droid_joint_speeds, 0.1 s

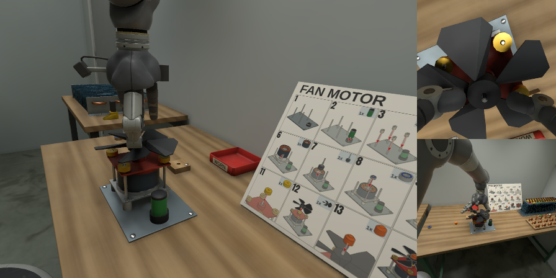R joints 66 28 25 94 -31 73 -116, 447 -409 938, 2 3 -100, 54 84 3, 44, tips 0 -35 158, 30 122 159, 0 33 160, -30 125 157. Torso joints 658. Camera 223 -852 1111, 66 67 -33, 73 -69 5

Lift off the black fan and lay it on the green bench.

[0.00, 0.00, 0.00, 0.00, 0.00, 0.00, 0.00, 0.71, 0.000, 0.000, 0.000, 0.000, 0.000, 0.000, 0.000, 0.000, 0.000, 0.000, 0.000, 0.000, 0.000]
